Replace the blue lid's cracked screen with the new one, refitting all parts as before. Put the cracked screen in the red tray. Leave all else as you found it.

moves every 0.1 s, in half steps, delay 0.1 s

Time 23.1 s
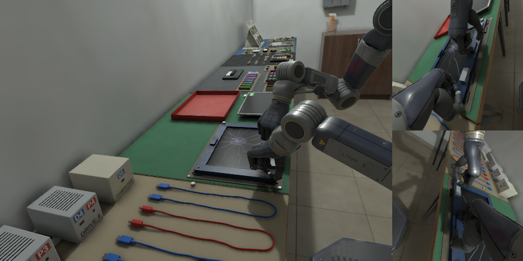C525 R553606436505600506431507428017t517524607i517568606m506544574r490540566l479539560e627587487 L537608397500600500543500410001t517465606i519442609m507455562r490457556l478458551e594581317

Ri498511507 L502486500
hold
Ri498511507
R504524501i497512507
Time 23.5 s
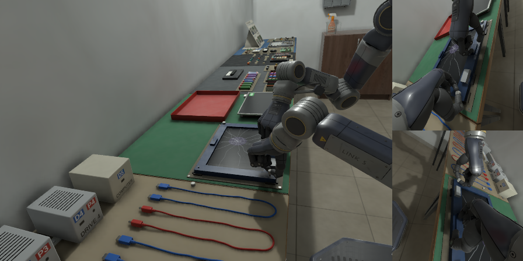C525 R553606436504600505431507428018t517524607i517569607m506544575r490540566l479539560e627587487 L537606397499600500543500410001t517465606i519442609m507455562r490457556l478458551e593580317

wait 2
Ri497513507
L498502500
hold
Ri497514507 L498500500
Ri497514506
hold
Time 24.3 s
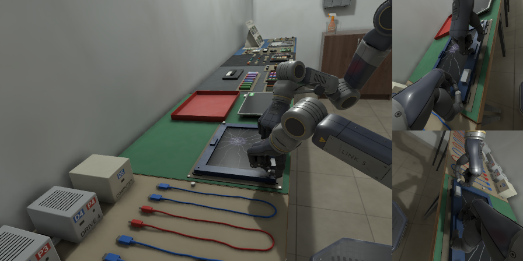C525 R553606436504600505431507428018t517524607i517569607m506544575r490540566l479539560e627587487 L537606397500600500543500410001t517465606i519442609m507455562r490457556l478458551e593580317

R504522501i497515506 Lt502485492i503517488
R504516501 L500498500t502488494i503514490
R502508500 L495496495500496500500t501491496i502513492
R502502498 L478496474500478500500t502492497i502511493
R500498498 L460500452500458500500t501493498i501510494
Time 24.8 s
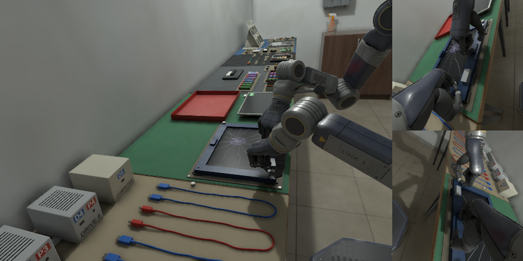C525 R553606436505600506432508428019t517524607i517571608m506544575r490540566l479539560e627586487 L537606397500600500544500410001t517465606i519442608m507455562r490457556l478458551e593580317

R502500498 L459502448500448500500t502494497
Ri499506503 L467506457500448500500i501508495
Ri499504502 L480522474500464500500t502494497i502507495
Ri500502501 L490536486500484500500t501494498i501507496
